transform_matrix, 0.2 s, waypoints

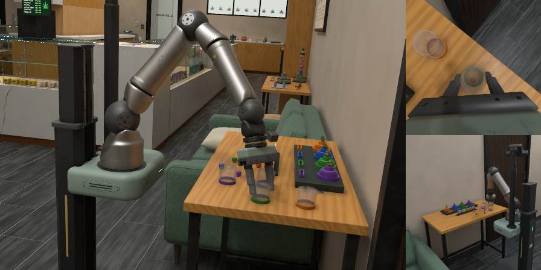R 523 -127 38, 24 -24 -94, -70 -71 0, 55. Base. Camera 588 -1315 488, -20 95 -25, 97 22 6
matrix: 0.669 -0.703 0.242 0.523 -0.660 -0.712 -0.242 -0.127 0.342 0.002 -0.940 0.038; gripper: 0.055
base: 0.000 0.000 0.000

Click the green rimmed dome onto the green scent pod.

matrix: 0.669 -0.703 0.242 0.524 -0.660 -0.712 -0.241 -0.124 0.342 0.002 -0.940 0.056; gripper: 0.044
